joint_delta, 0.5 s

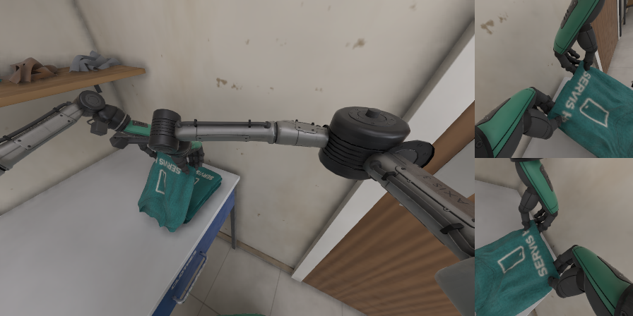R joints 94 4 -91 89 53 -85 85, 484 134 1024, 0 0 -100, 100 4 0, 3, tips 14 41 123, 20 60 126, 3 59 126, -13 52 122, -27 52 109. L joints 72 52 -58 79 100 -74 -44, 563 248 1021, -1 -1 -100, -44 90 0, 3, tips 21 -43 122, 23 -62 126, 4 -59 125, -12 -54 121, -27 -56 110. Torso joints 301. Base. Head -3 36. Camera 118 -4 1367, 77 -4 -64, -5 -100 0

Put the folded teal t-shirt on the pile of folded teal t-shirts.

R457525482430483574442497t505525488i499480492m501490496r500499500l500500500 L516373473339454512447497t498477488i498520492m500508497r500500500l500500500 B500500500
